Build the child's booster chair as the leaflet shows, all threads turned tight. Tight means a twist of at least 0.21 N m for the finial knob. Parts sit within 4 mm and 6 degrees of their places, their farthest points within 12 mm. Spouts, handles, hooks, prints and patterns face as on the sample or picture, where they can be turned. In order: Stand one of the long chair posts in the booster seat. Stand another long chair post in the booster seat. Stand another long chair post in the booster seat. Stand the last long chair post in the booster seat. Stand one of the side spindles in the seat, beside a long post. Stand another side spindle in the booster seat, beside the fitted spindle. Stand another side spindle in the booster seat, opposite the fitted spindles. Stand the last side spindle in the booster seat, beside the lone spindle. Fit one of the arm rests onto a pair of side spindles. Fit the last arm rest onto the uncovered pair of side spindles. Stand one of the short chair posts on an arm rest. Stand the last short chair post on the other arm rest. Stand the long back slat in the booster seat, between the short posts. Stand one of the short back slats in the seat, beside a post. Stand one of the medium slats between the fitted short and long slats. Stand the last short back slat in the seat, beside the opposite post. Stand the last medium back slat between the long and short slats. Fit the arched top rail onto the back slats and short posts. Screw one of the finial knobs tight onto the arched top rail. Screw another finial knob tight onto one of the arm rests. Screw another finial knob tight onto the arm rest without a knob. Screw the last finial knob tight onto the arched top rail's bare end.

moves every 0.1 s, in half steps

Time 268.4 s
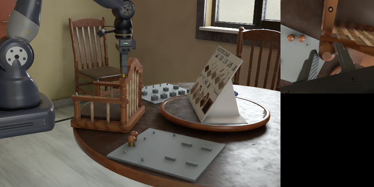C516 R487574586500600500470500595035e428464554

R500498500500388500500
R501498498500388500500
R499500497500388500500
R498500499500390500500
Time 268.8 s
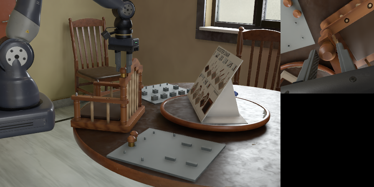C516 R487574586499600500409500541035e429464554

R498498499500390500500
R500498500500390500500
R501500498500388500500
R499500497500388500500
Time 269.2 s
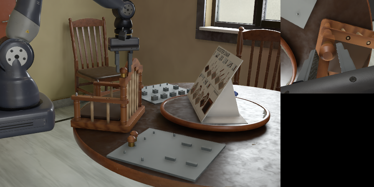C516 R487574586499600499408499461035e429464555

R499500497500388500500
R498498499500388500500
R500498500500388500500
R500498500501390498500
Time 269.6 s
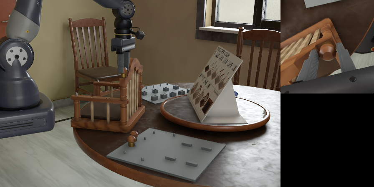C516 R487574586499600499468499405035e429464555

R498500499500390500500
R499500497500396500500
R501500498500434500500
hold
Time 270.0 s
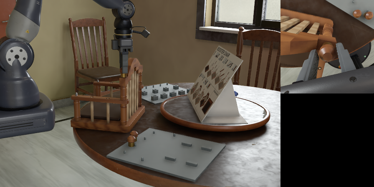C516 R487574586500600499527499404035e429464555

hold
R498498499502500501465
hold
R499500497500500500500
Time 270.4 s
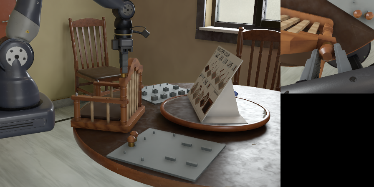C516 R487574586499600500527500404027e429464554

hold
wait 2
R498500499500546500500
R498500499500594500500
R500500500500610500500
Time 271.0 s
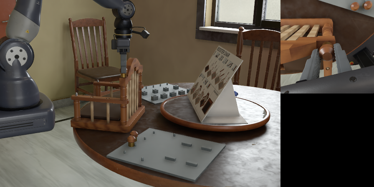C516 R487574586499600500494500400027e428464554

R500500500500610500500
R500500500500612500500
R500500500500612500500
R500500500500610500500
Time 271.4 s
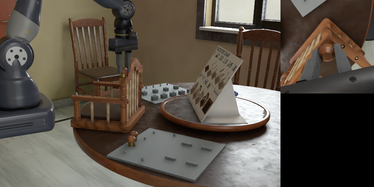C516 R487574586500600500422500438027e428464554

R500500500500610500500
R500500500500612500500
R500500500500610500500
R500500500500612500500
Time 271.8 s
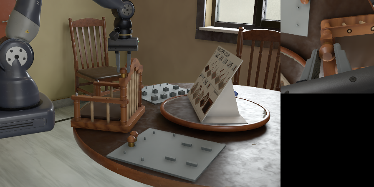C516 R487574586500600500401500516027e428464554

R500500500500612500500
R500500500500610500500
R502500501500610500500
R502500501500612500500
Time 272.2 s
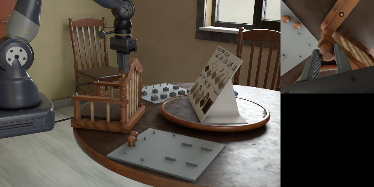C516 R487574586500600499445500584027e428464554

R502500501500612500500
R502500501500612500500
R502500501500612500500
R500500500500612500500
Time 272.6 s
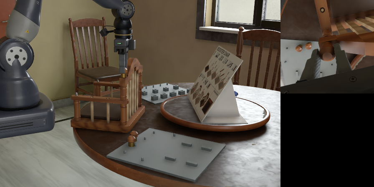C516 R487574586500600499526501597027e428464555

R500500500500612500500
R501500498500612500500
R501500498500612500500
R501500498500610500500
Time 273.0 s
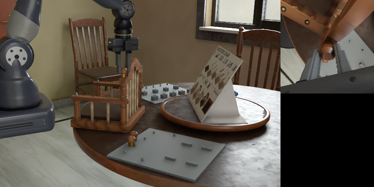C516 R487574586499600499589501545027e429464555

R501500498500610500500
R501500498500612500500
R501500498500610500500
R500500500500610500500
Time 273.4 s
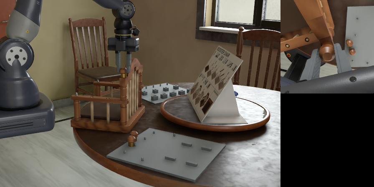C516 R487574586499600500594501465027e429464555

R500500500500604500510
R500500500500566500508
hold
hold
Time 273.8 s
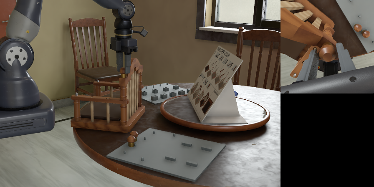C516 R487575586499600500565500424035e429464555

R499498497500500500500
hold
hold
hold
R498500499500454500500
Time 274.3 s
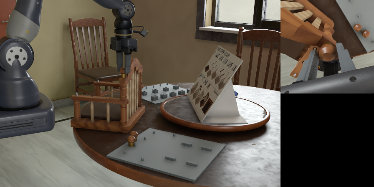C516 R487574586499600500568500427035e429464555

R498500499500406500500
R498500499500390500500
R499498497500388500500
R501498498500388500500
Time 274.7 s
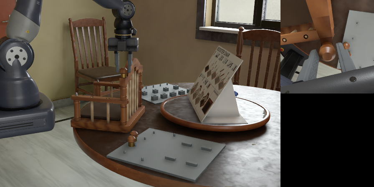C516 R487574586499600499600501500035e429464555

R500500500500388500500
R498500499502388501500
R498500499502390501500
R499498497500390500500
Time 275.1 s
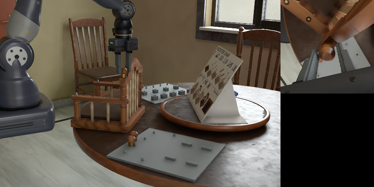C516 R487575586499600500567501574035e429464555

R499498497500390500500
R498500499500390500500
R500500500500390500500
R500500500500390500500
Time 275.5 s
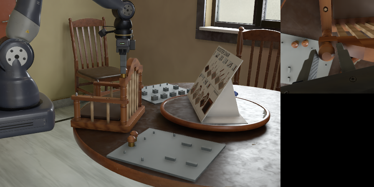C516 R487575586499600499490501600035e429464555

R499498497500390500500
R499498497500388500500
R499498497500388500500
R500500500500388500500
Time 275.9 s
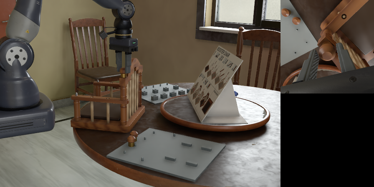C516 R487574586500600499420500560035e429464555

R500500500500388500500
R498500499500388500500
R499498497500390500500
R499498497500390500500
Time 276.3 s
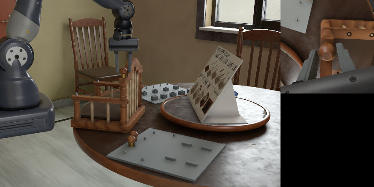C516 R487574586500600499402499480035e429464555

R500500500500390500500
R500500500500390500500
R498500499500388500500
R499498497500390500500
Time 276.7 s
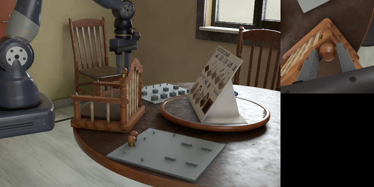C516 R487575586499600499449499414035e429464555

R499498497500388500500
R501498498500388500500
R500500500500398500500
R498500499500436500500
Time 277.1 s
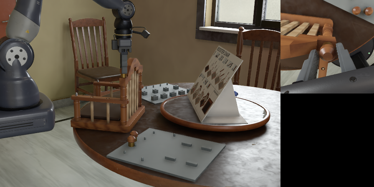C516 R487575586499600499523499403035e429464555

R498500499500476500500
hold
R501498498500500500465
hold
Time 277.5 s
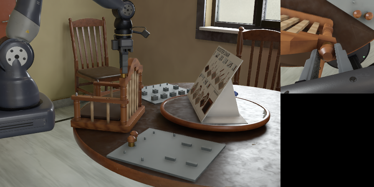C516 R487575586499600499527499404028e429464555

R498500499
hold
hold
hold
R498500499503546499500
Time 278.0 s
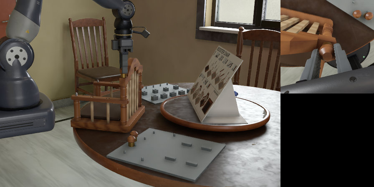C516 R487575586499600499523499403027e429464555

R498500499503592499500
R498500499500610500500
R500500500500608500500
R500500500500610500500
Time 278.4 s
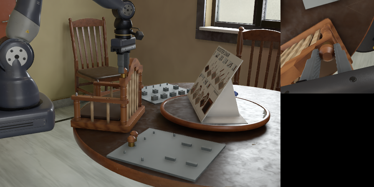C516 R487575586499600499446499416027e429464555

R500500500500610500500
R499500502500610500500
R499500502501608498500
R499500502501608498500
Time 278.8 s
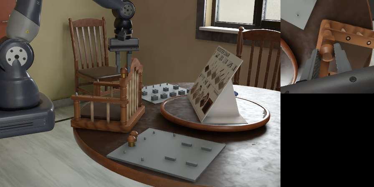C516 R487575586499600499402499483027e429464555

R500500500500610500500
R500500500501610498500
R500500500501608498500
R502500501500610500500
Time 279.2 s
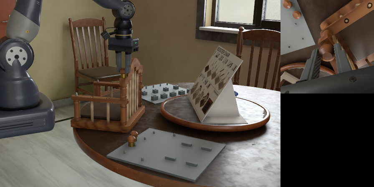C516 R487575586499600500420500560027e429464555

R502500501500608500500
R502500501501610498500
R502500501501612498500
R502500501500610500500
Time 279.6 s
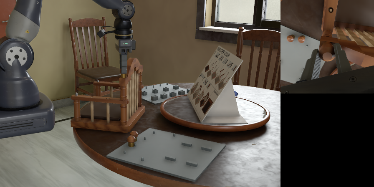C516 R487575586499600500490500600027e429464555

R502500501500610500500
R502500501498610499500
R501500498498610499500
R500500500500612500500
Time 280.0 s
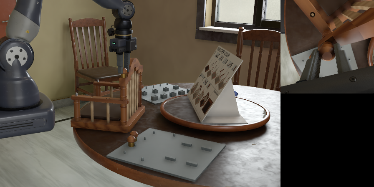C516 R487575586499600499565501576027e429464555

R500500500501606498500
R500500500500568500500
R500500500500528500500
hold
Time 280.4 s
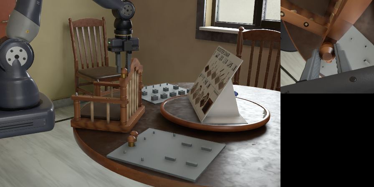C516 R487575586499600499589501545027e429464555

hold
R500500500500502500510
R501500498500502500509
hold
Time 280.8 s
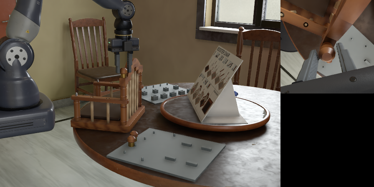C516 R487575586499600499590501544036e429464555

hold
R498498499
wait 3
R500484500
R501470498
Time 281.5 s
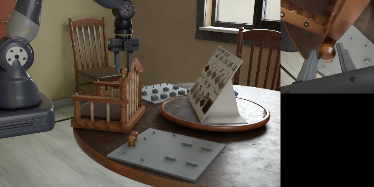C516 R487574586499600499590501544036e428464554

R500466496
R501474491500500500509
R503490476500498500500
R509504459
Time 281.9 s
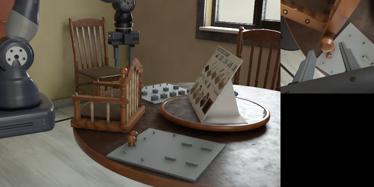C516 R488568584499600499589501545045e425463552

R513520437502496501500
R517532419
R519538411500496500500
R521544409498494499500
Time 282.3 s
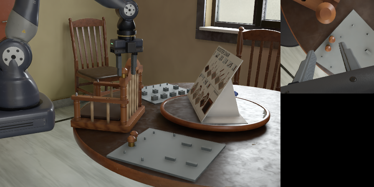C516 R491575568499600500588501547045e429463548

R517552414498494499500
R516562421500494500500
R515574434
R511586448498498499500
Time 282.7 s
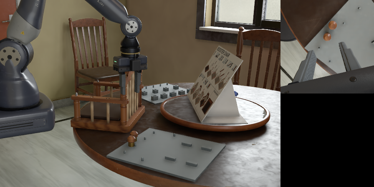C516 R495588551499600501586501551045e439467544

R508594465498498499500
R505596477
R502588489
R498578496
